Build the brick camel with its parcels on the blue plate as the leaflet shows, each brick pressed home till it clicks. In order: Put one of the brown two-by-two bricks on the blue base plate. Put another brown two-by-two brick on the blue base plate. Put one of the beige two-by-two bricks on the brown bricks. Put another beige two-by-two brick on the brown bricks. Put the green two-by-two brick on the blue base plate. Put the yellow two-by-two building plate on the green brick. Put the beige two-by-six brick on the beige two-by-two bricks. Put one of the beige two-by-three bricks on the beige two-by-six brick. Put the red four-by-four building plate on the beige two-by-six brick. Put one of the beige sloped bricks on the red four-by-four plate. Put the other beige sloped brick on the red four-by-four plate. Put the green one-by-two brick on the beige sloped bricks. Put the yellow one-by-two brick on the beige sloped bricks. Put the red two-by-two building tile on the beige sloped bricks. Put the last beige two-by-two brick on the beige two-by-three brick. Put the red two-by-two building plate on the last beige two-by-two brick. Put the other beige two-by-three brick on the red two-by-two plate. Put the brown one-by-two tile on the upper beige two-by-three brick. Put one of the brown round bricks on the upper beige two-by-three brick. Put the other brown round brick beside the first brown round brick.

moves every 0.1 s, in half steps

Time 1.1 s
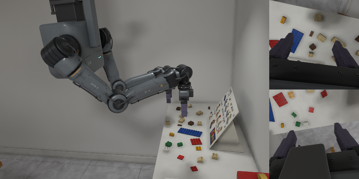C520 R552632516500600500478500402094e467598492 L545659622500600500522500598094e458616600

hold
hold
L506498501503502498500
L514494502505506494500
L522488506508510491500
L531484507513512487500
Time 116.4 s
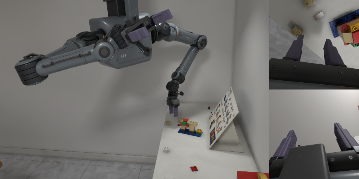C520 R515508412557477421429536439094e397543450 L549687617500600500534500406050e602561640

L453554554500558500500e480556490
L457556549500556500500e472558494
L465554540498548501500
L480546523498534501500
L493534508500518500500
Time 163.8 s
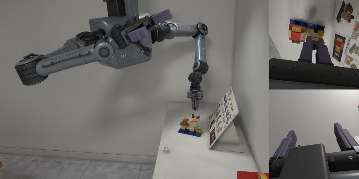C520 R515508412557477421429536439094e397543450 L584667593500600500586500449014e605545644

L486516483500502500500e510520477
L495516496
L500506497
hold
hold
hold
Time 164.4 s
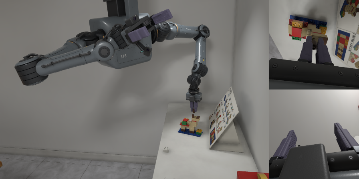C520 R515508412557477421429536439094e397543450 L582670591500600500585500448014e607547641

L501510502
L501520502
L500524500
L500522500
L499516498
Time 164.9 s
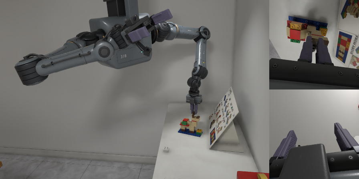C520 R515508412557477421429536439094e397543450 L582675591500600500585500448014e607550639

L499510498
L499508498
L500508500
L500510500
L500510500
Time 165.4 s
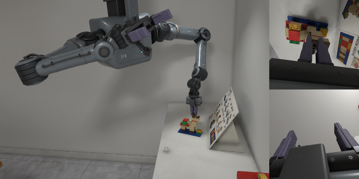C520 R515508412557477421429536439094e397543450 L582677590500600500585500448014e607552637

hold
hold
L500502500500500500510
L500500500500500500513
hold
hold
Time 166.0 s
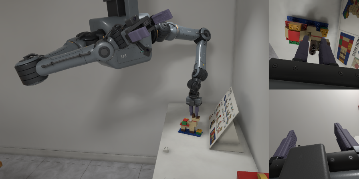C520 R515508412557477421429536439094e397543450 L582678590500600500585500448027e607552637

hold
L500498500
L500486500
L500468497500500500523
L495450486
L488436471
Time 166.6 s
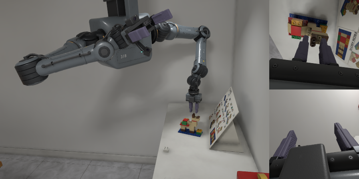C520 R515508412557477421429536439094e397543450 L581669588500600500585500448036e607549639

L481430456
L477432444
L476440443
L478450449
L483464462
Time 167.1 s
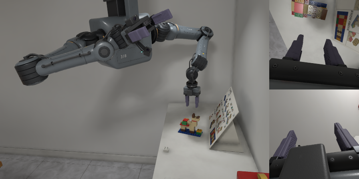C520 R515508412557477421429536439094e397543450 L575652575500600499585500448050e610550633

L489476476
L495488486
hold
L500500500
hold
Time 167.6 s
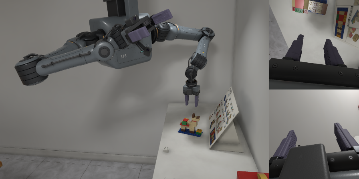C520 R515508412557477421429536439094e397543450 L574650572500600500585500448050e611551629

hold
hold
hold
hold
hold
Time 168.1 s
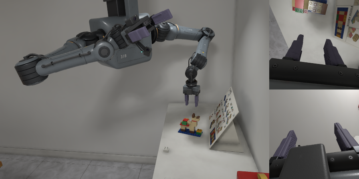C520 R515508412557477421429536439094e397543450 L574650572500600500585500448050e611551629

done
